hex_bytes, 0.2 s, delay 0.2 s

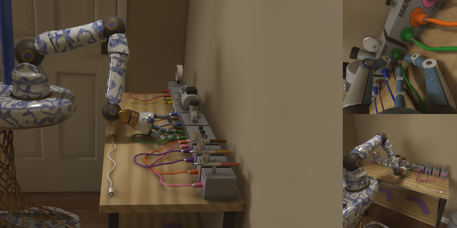R 43 625 1474, 94 32 12, -32 95 -2, 25, tips 0 -21 147, 17 10 146, -18 11 147. Base. Camera 660, 2 35 94, 100 -6 0

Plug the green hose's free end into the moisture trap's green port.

7EC816804800800800E7780080F8017F87EF80180D800800800800800
